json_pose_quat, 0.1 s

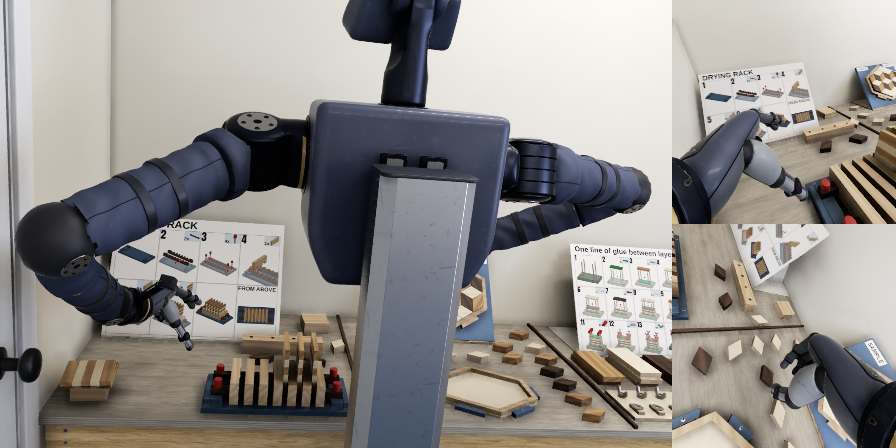R 388 -186 992, 0 0 -100, 73 68 0, 15, tips 15 26 124, 15 68 126, 6 43 74, -10 40 66, -21 39 59. L 279 332 996, 33 -59 -74, -92 -1 -40, 96, tips 16 12 123, 24 -106 124, 6 -106 125, -10 -41 66, -21 -39 60. Base. Camera -907 236 1491, 96 -15 -22, -13 -99 9
{"right": {"position": [0.388, -0.186, 0.992], "rotation": [0.001, -0.401, -0.916, 0.000], "gripper": 0.015, "thumb": [0.015, 0.026, 0.124], "index": [0.015, 0.068, 0.126], "middle": [0.006, 0.043, 0.074], "ring": [-0.010, 0.040, 0.066], "little": [-0.021, 0.039, 0.059]}, "left": {"position": [0.279, 0.332, 0.996], "rotation": [0.076, 0.617, -0.701, 0.351], "gripper": 0.096, "thumb": [0.016, 0.012, 0.123], "index": [0.024, -0.106, 0.124], "middle": [0.006, -0.106, 0.125], "ring": [-0.010, -0.041, 0.066], "little": [-0.021, -0.039, 0.060]}, "base": [0.000, 0.000, 0.000]}

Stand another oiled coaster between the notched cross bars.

{"right": {"position": [0.389, -0.186, 0.991], "index": [0.015, 0.068, 0.125]}, "left": {"position": [0.279, 0.369, 0.993], "rotation": [0.027, 0.647, -0.700, 0.301], "thumb": [0.016, 0.011, 0.123], "little": [-0.021, -0.039, 0.059]}}
